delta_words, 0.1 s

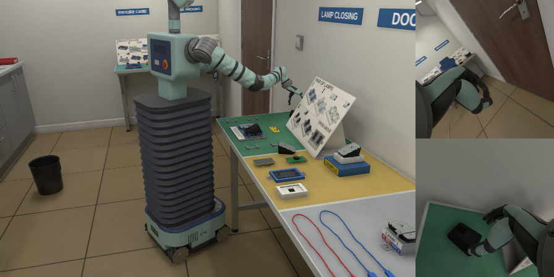R 491 578 1869, 2 100 1, 87 -1 -49, 64, tips 13 1 104, 18 78 106, 3 78 105. L 46 534 2366, 24 94 23, -12 27 -96, 0, tips 14 -33 90, 16 -42 91, 6 -37 57. Base. Camera 652, -2 38 92, 100 4 0

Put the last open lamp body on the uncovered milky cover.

R left 2 down 3 away 4 tipnear 1 cw 2 tipleft 1 open 1t500499500i500500500m500501500 L right 0t500499499i500502499m500500500 B500500500
